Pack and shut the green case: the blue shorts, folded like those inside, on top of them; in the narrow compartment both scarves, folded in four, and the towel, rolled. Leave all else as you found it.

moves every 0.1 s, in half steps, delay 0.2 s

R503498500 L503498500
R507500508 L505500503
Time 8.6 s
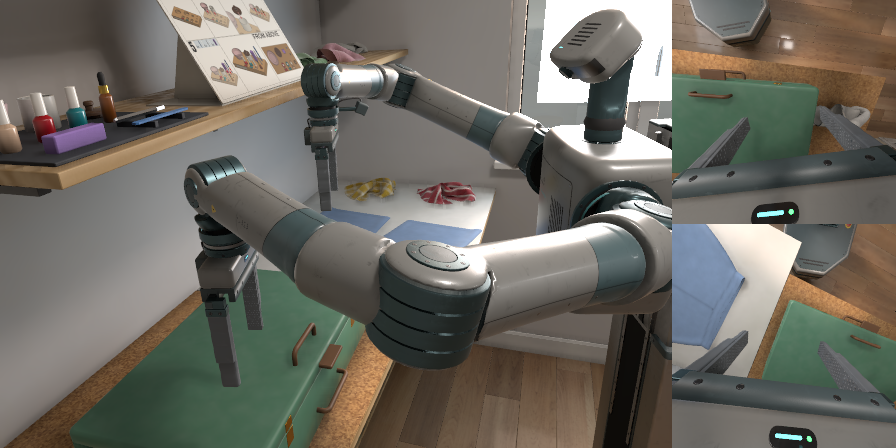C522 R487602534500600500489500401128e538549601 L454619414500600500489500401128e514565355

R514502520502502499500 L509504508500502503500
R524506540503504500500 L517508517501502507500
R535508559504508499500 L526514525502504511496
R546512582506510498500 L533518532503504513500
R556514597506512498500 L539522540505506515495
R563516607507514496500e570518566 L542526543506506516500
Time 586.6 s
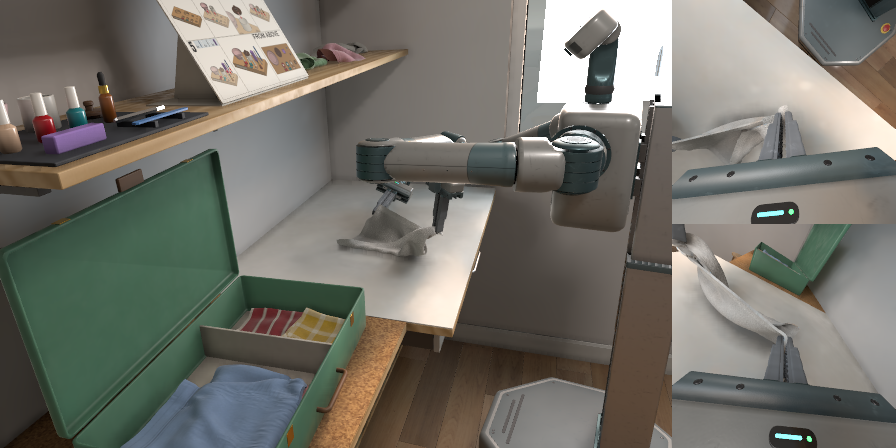C522 R523668676446531422417465544003e642630712 L566663616488599505538510408006e518586550

R506502495 L516546500e504534507
L508526501
R503498497
hold
hold
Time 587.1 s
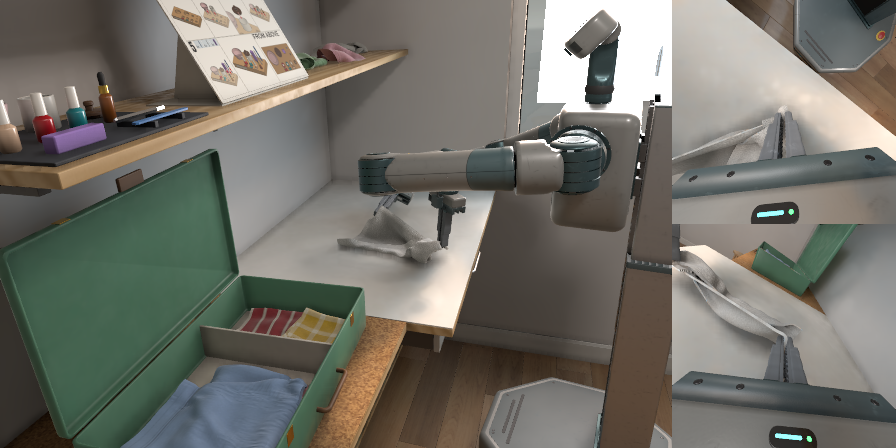C522 R524669676445530422418462542003e643631712 L570675617493600503538506407006e519594552

hold
L502498496499500498500
hold
R499496496
hold
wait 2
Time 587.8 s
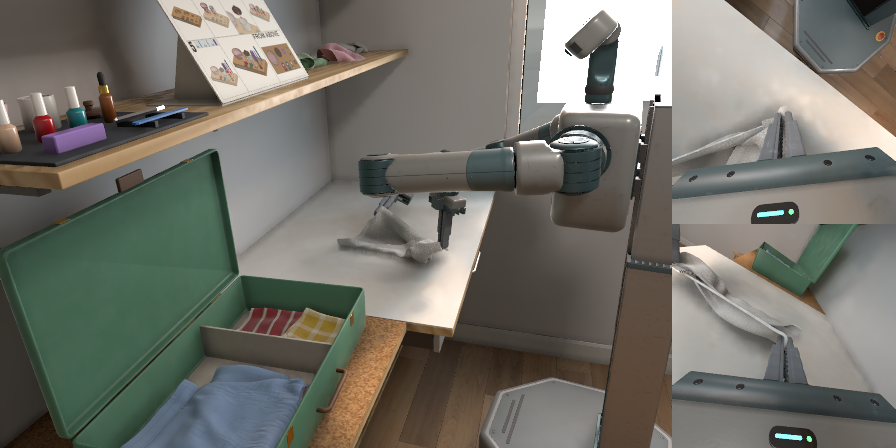C522 R524669676445530422418462542003e643631712 L570675616494600503538505407006e519594552

hold
L500500497500500500510
L500500497500500500506
hold
hold
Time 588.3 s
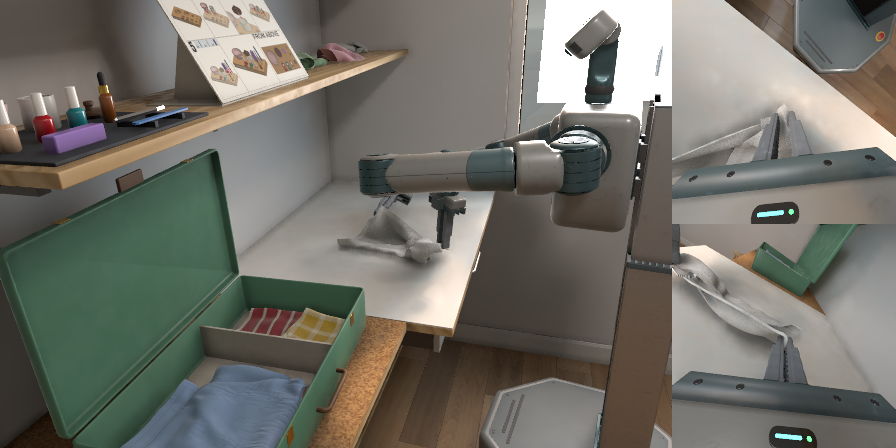C522 R524669676445530422418462542003e643631712 L570676616494600503538505407016e519594552

L502498499500500500497
hold
L502498499500500500513
hold
L500498497
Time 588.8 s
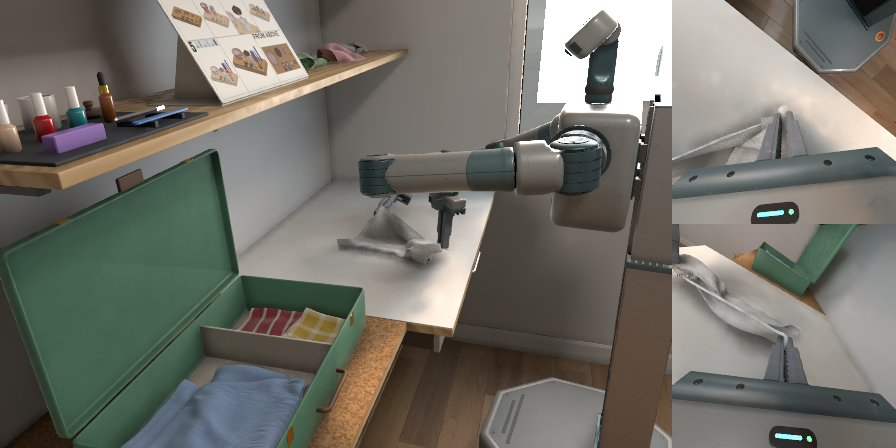C522 R524669676445530422418462542003e643631712 L570676617494600503538505407009e519594552

hold
L500498497501500502512
hold
hold
hold
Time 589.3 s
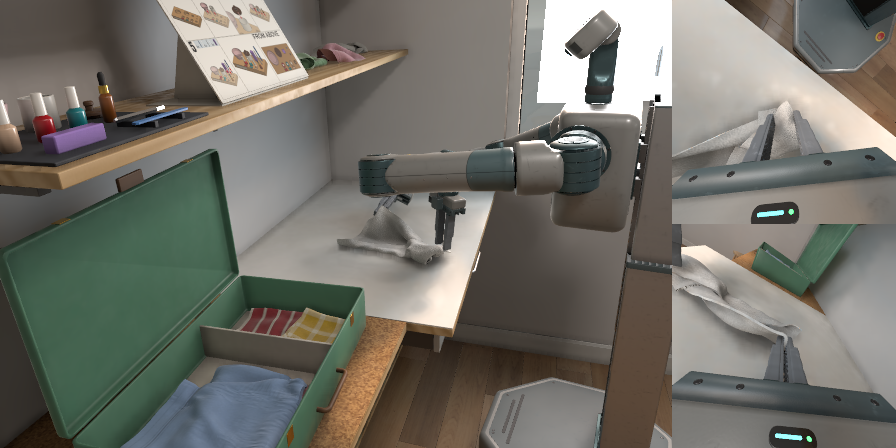C522 R524669676445530422418462542003e643631712 L570676617493600503538505407034e519594552

hold
hold
hold
hold
L499498496
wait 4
L500482494500506500500
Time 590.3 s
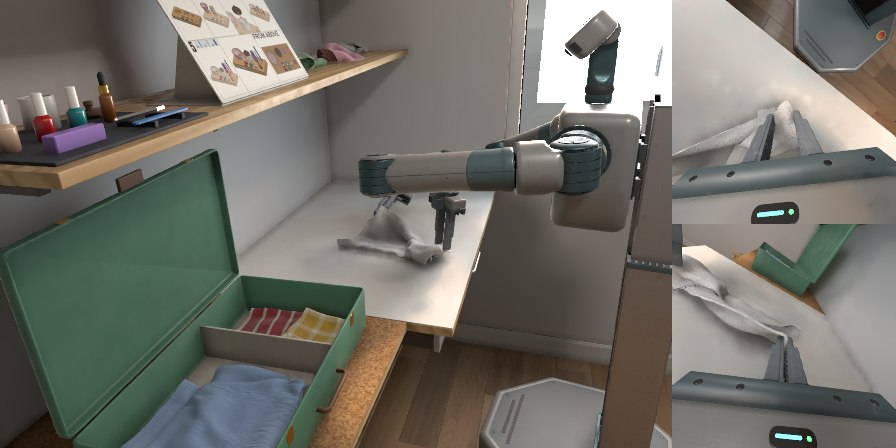C522 R524669676445530422418462542003e643631712 L570676616493600503538506407034e519594552

L498462491499510498505
L493434485499520498500
L490416482499526498506
L486416483498534501500
L482430489497540500500
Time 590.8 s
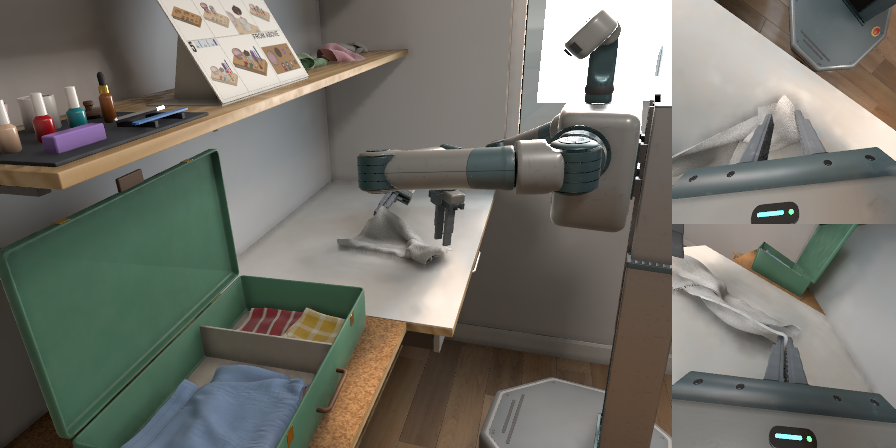C522 R524669676445530422418462542003e643631712 L569669615494600503531505405040e519591550

L478448495497544500500
L472458501496546501500
L469466503497548503500
L464470504497548503500
L461474504497548503500e496478480
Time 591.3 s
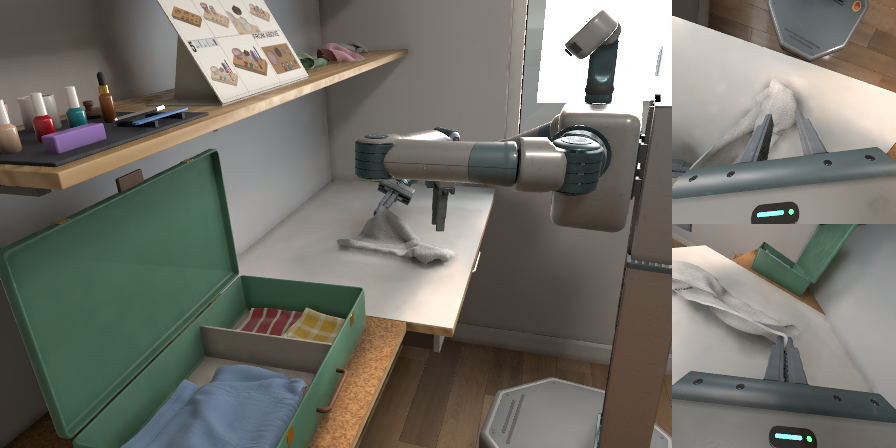C522 R524669676445530422418462543003e643631712 L565657614495600503504503400040e517582546

L459476504497546503503
L456478504497546503500
L454480505497546503500
L451484505497548500500
L451486505497548500500
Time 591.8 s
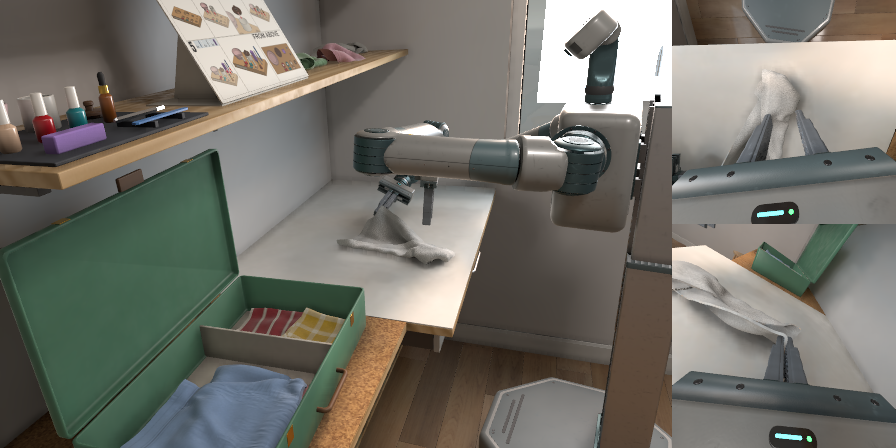C522 R524669676445530422418462542003e643631712 L557653615494600503472501404043e517577542

L451488505497548503500
L453490506497548503500
L453490506497546503500
L456492507498546501500
L457494508498546501500
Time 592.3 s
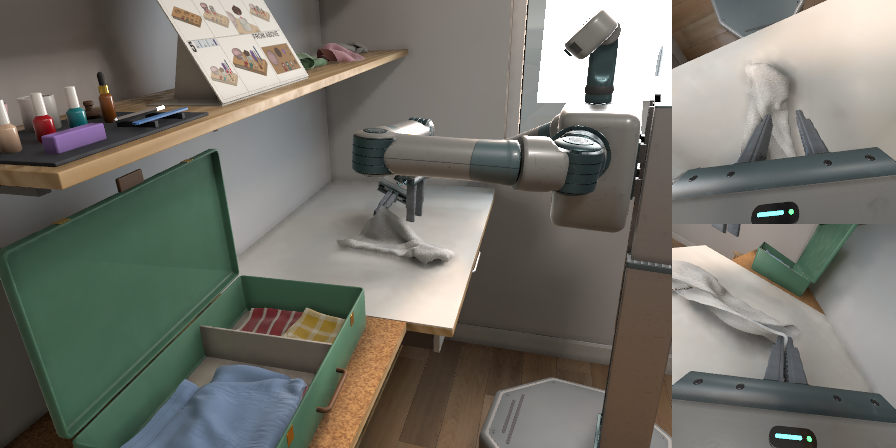C522 R524669676445530422418462542003e643631712 L547650617494600502442499418043e516576538

L460496508498548501500
L459496511497548500500e500500500
L461496513497548500500e501498504
L460494518499548498500
L462494520499546498500
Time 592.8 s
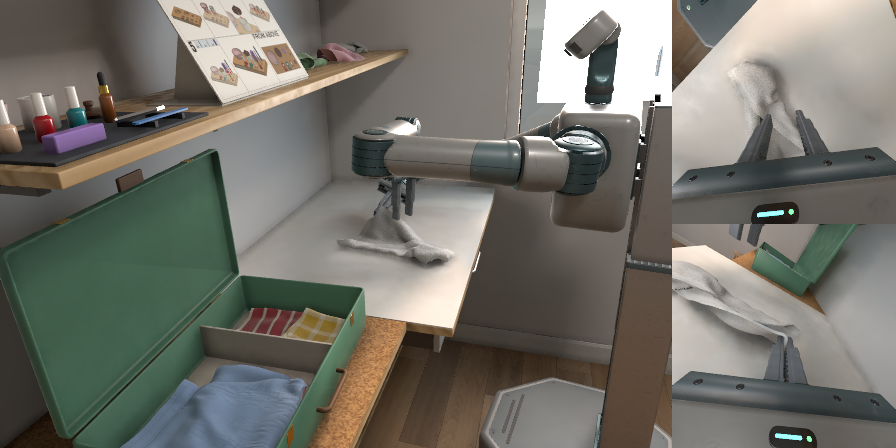C522 R524669676445530422418462542003e643631712 L539650619495600502419497441043e516577537

L461496523499546498500
L463496524497546500500
L464496528497548500500
L464496531497548500500
L463496534499548498500
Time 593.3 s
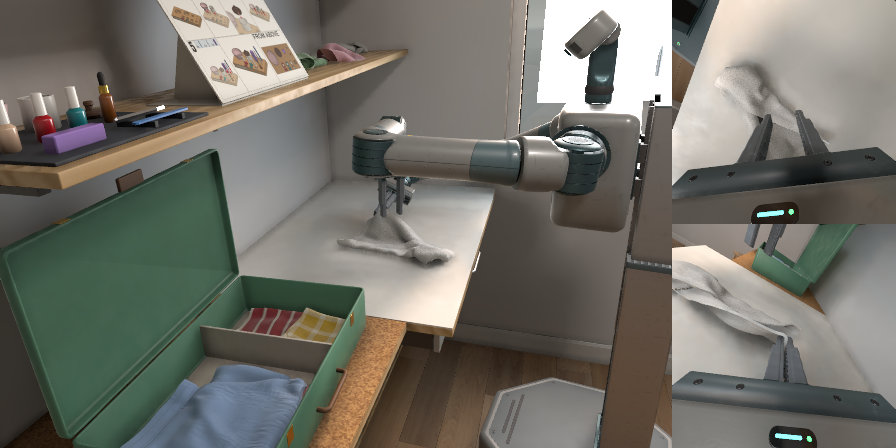C522 R524669676445530422418462542003e643631712 L531649623497600502405498470043e516577538

L462496535500548500500
L462496535500548500500
L463498537498546501500
L464498538497546500500
L466498540497546500500e515502548
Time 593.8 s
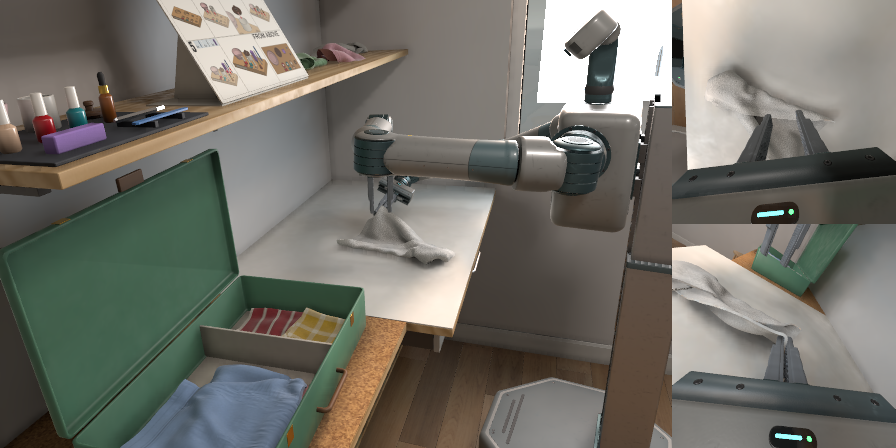C522 R524669676445530422418462542003e643631712 L523649630499600501400499502043e517578544

L466498537499544498500
L469498534500540500500
L475498526500532500500
L483498520500524500500
hold
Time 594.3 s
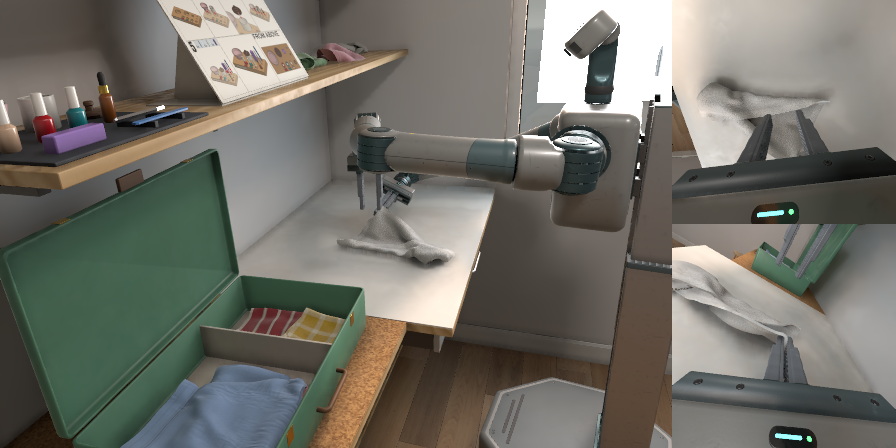C522 R524669676445530422418462543003e643631712 L516649638500600500405500532043e519579552

L495498504
hold
hold
hold
L499498498500504500500
L494500500500510500500
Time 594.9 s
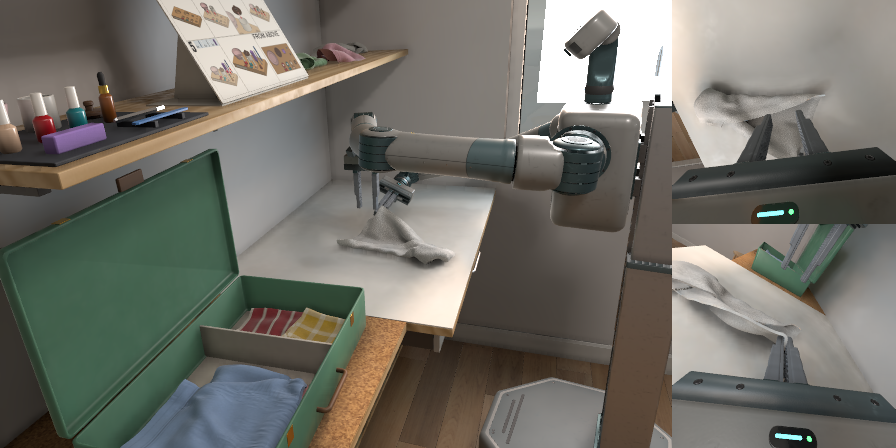C522 R524669676445530422418462542003e643631712 L514649641500600499408500539043e520579555

L489502502500518500500
L484504503500524500500
L478506505501530502500
L477506507501536502497
L475508508501538502500
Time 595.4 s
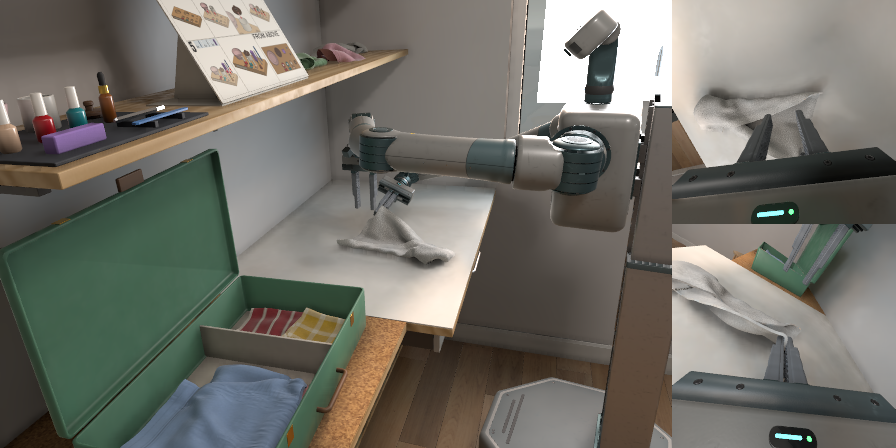C522 R524669676445530422418462542003e643631712 L512649641500600499412500548043e521580556

L475510508500540500500
L475510508500540500500
L475512508500542500500e510506521
Re492494499 L477512507501540502500
L477512507501540502497
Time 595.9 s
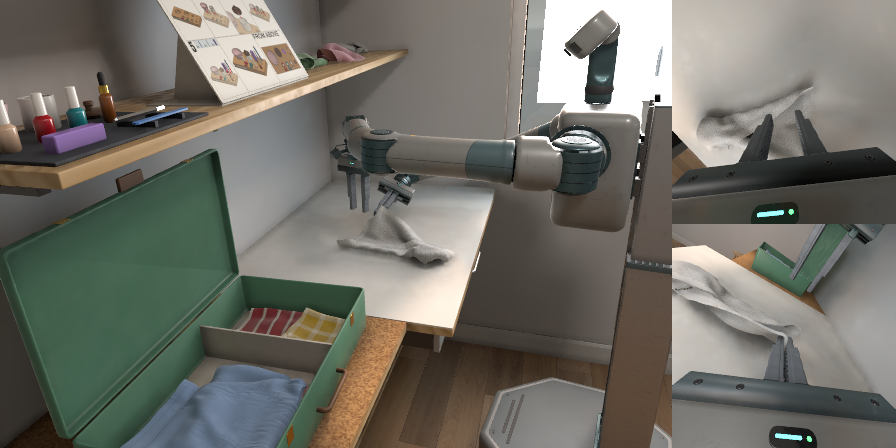C522 R524669676445530422418462542003e643631712 L507651643500600499428500569040e522582559

L477512507503540500500
L478514505502540499500
L478514505500540500500
L480514507500540500500
L481514506501540502500
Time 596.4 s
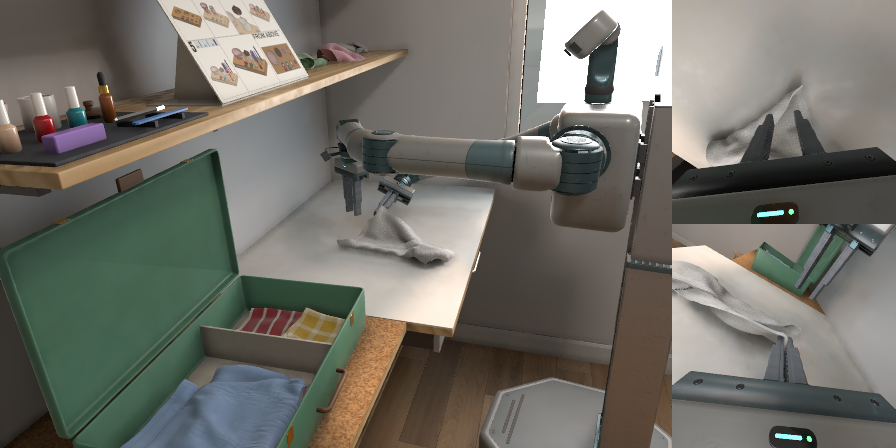C522 R524669676445530422418462543003e643630713 L503654645500600500450500586037e523583562

L481514506501542502500
L483514504501542502500
L483514504500540500497
L483514504500540500500
L483514504500540500500
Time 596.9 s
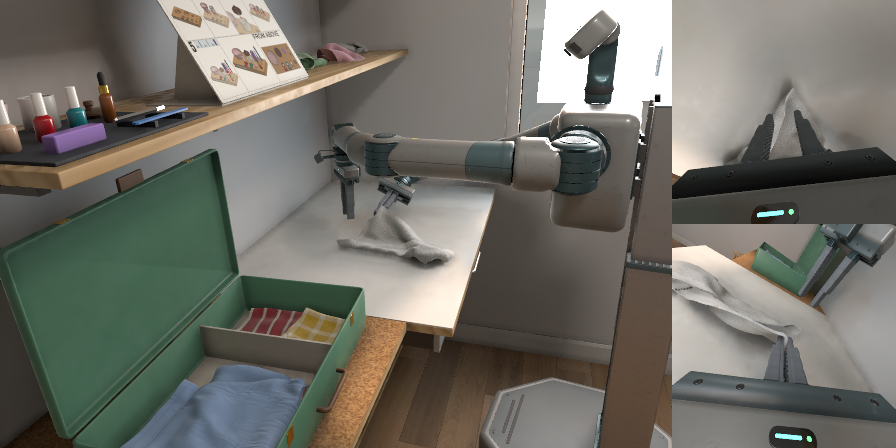C522 R524669676445530422418462542003e643630713 L498657647500600500476500597037e524586565

L483514504501540502500
L483514504501540502500
L483516504501540502500
L484518503500540500500
L484520503500540500500
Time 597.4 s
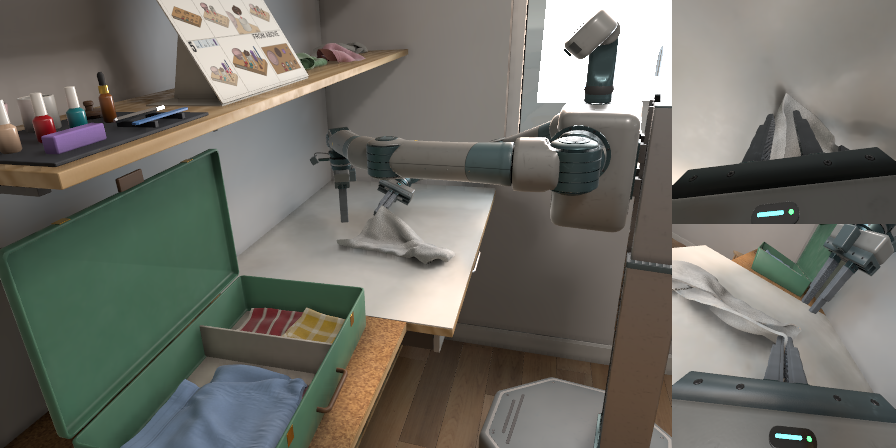C522 R524669676445530422418462542003e643630713 L495661648500600500503500600034e526588568

L487524503500540500497
L489528502501540502500
L490532501501540502500
L492538499501534502500
L494542500500526500500e519524526
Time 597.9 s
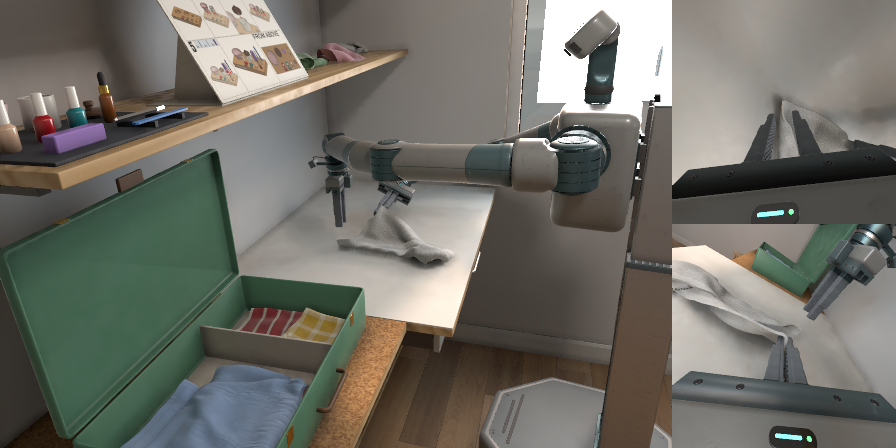C522 R524669676445530422418462542003e643630713 L492666649500600500530500595031e528591572

L499546498500516500500e517524523
L499542498
R502498496 L500530497
L502516496
hold
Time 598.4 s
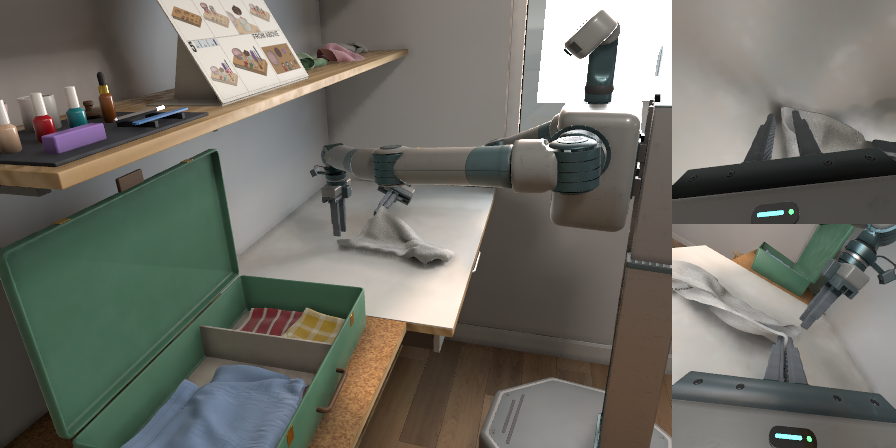C522 R524669676445530422418462543003e643630713 L490674650500600500544500590031e530596574

hold
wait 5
L503496495
hold
hold
L502498496
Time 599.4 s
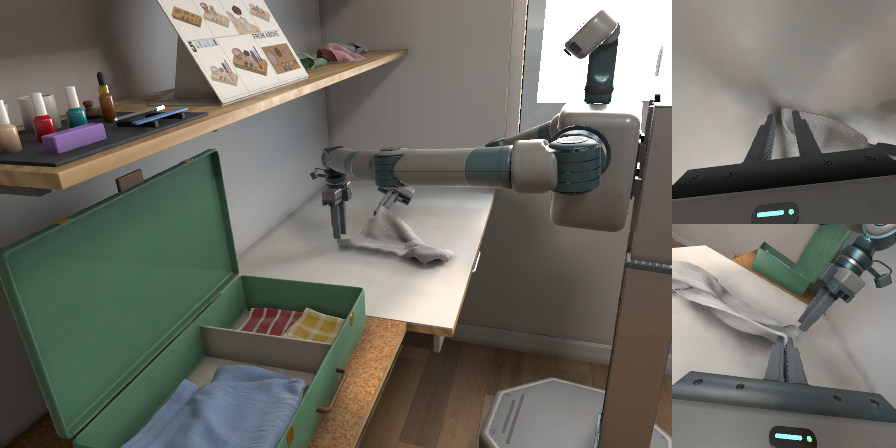C522 R524669676445530422418462542003e643630713 L491676650500600500544500590031e530597574

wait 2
L502500496
L502502496
L502506496
L502510496
L503512497
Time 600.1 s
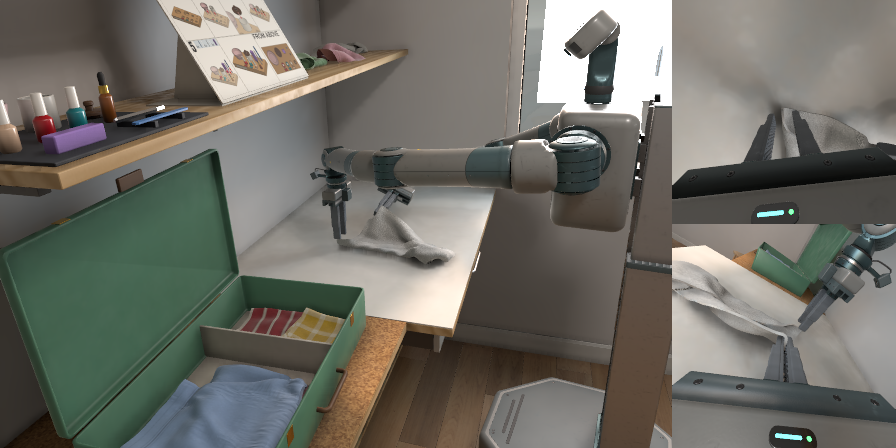C522 R524669676445530422418462542003e643630713 L491676650500600500544500590031e530597574

L503512497
L503512497
L502514496
L502514496
L502514496
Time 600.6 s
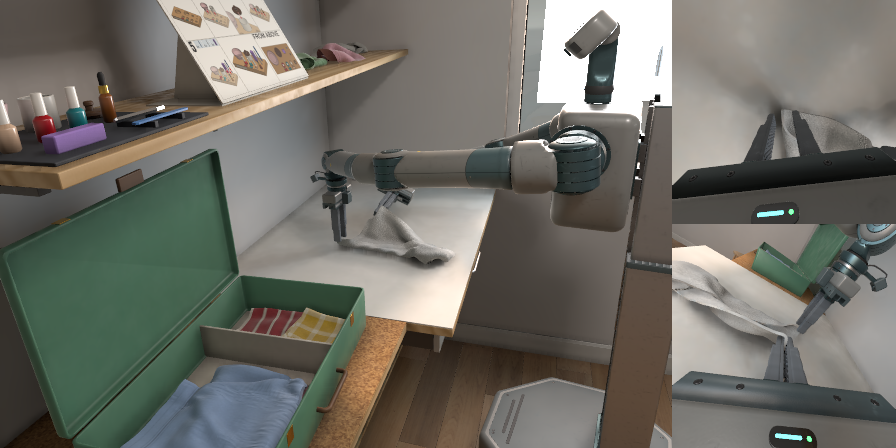C522 R524669676445530422418462542003e643630713 L491679650500600500544500590031e530598575

L502514496
L502514496
L502514496
L503512497
L503510497
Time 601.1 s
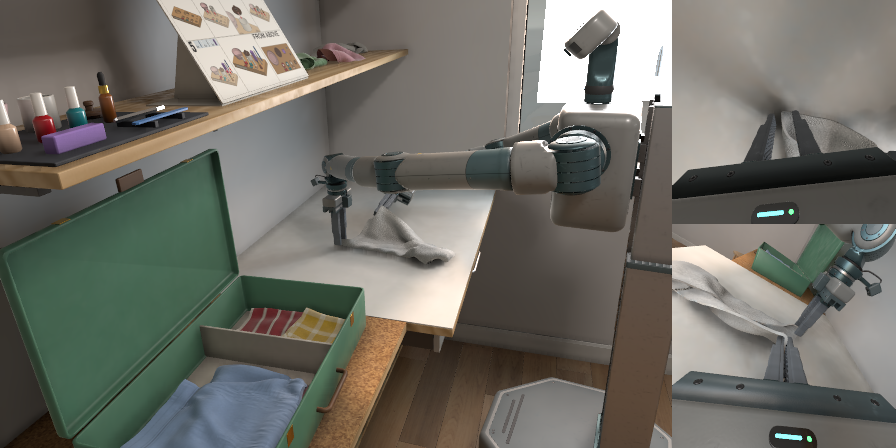C522 R524669676445530422418462542003e643630713 L490682650500600500544500590031e531600575

hold
hold
hold
hold
L502498496500500500495
